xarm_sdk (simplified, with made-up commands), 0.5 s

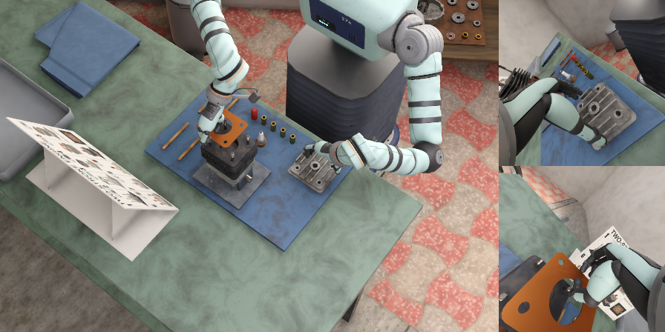R 645 -25 251, -2 -1 -100, 100 -1 -2, 7, tips 14 25 91, 15 51 92, 5 37 58. L 451 196 87, 0 0 -100, 0 100 0, 81, tips 13 8 104, 17 -86 105, 3 -86 105. Base. Camera 1277 623 1719, -37 -31 -87, -62 79 -2
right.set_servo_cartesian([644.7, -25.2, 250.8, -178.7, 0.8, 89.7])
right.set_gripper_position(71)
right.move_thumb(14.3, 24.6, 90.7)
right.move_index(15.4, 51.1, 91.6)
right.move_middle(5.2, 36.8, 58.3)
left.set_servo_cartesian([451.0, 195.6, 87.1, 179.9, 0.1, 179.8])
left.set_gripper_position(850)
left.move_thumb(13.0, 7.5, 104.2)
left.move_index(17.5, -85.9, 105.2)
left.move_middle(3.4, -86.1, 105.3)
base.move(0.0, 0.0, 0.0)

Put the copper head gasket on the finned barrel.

right.set_servo_cartesian([645.6, -3.6, 221.3, -178.0, 1.4, 89.8])
right.set_gripper_position(0)
right.move_thumb(15.1, 26.8, 89.2)
right.move_index(15.9, 47.5, 90.3)
right.move_middle(5.1, 36.7, 57.9)
left.set_servo_cartesian([451.1, 196.2, 86.9, 179.9, 0.1, 179.8])
left.move_thumb(12.9, 7.5, 104.2)
left.move_index(17.6, -86.4, 105.0)
left.move_middle(3.4, -85.9, 105.3)
